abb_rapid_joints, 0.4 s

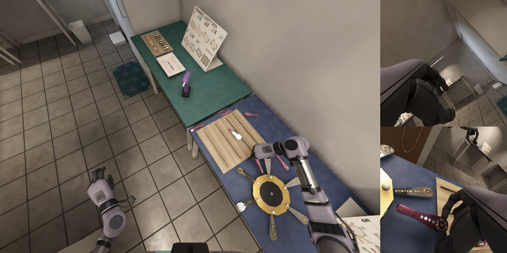R joints -3 42 103 80 -92 -83, 355 -373 42, 1 0 -100, -8 100 0, 11, tips 14 27 110, 22 60 108, 5 45 63, -12 43 56, -28 40 51. L joints -55 24 117 -96 -52 125, 260 400 144, 63 44 -64, -53 -37 -77, 34, tips 15 -22 125, 23 -72 125, 5 -72 125, -11 -40 66, -27 -38 59. Torso joints 634. Base. Head 0 66. Camera 219 0 786, 41 0 -91, 0 -100 0
T_ROB_R: MoveAbsJ [-3.1,42.3,102.8,79.5,-92.3,-83.0], vmax, fine, tool0;
T_ROB_R: g_MoveTo 10.6;
T_ROB_R: Set_thumb [14.0,26.7,109.7];
T_ROB_R: Set_index [22.1,60.0,107.7];
T_ROB_R: Set_middle [5.0,44.7,63.0];
T_ROB_R: Set_ring [-11.8,42.9,55.6];
T_ROB_R: Set_little [-27.6,39.6,51.3];
T_ROB_L: MoveAbsJ [-54.8,23.8,117.3,-95.6,-52.0,125.0], vmax, fine, tool0;
T_ROB_L: g_MoveTo 34.5;
T_ROB_L: Set_thumb [15.0,-22.2,124.6];
T_ROB_L: Set_index [22.7,-71.8,125.5];
T_ROB_L: Set_middle [5.0,-71.5,125.2];
T_ROB_L: Set_ring [-11.3,-39.7,65.8];
T_ROB_L: Set_little [-27.1,-37.7,59.0];
Set_torso [634.3];
Set_base [0.0,0.0,0.0];
Set_head [0.1,65.9];

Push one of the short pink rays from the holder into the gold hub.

T_ROB_R: MoveAbsJ [-3.4,41.4,103.5,79.0,-95.2,-85.4], vmax, fine, tool0;
T_ROB_R: g_MoveTo 0.0;
T_ROB_R: Set_thumb [18.9,46.6,98.7];
T_ROB_R: Set_index [21.1,47.8,103.4];
T_ROB_R: Set_middle [5.0,44.8,63.0];
T_ROB_R: Set_ring [-11.6,43.0,55.6];
T_ROB_R: Set_little [-27.6,40.3,50.5];
T_ROB_L: Set_thumb [15.1,-21.7,124.7];
T_ROB_L: Set_index [23.1,-71.8,125.5];
T_ROB_L: Set_ring [-11.4,-39.7,65.8];
T_ROB_L: Set_little [-27.4,-38.0,58.4];
Set_base [-0.1,-0.1,0.0];
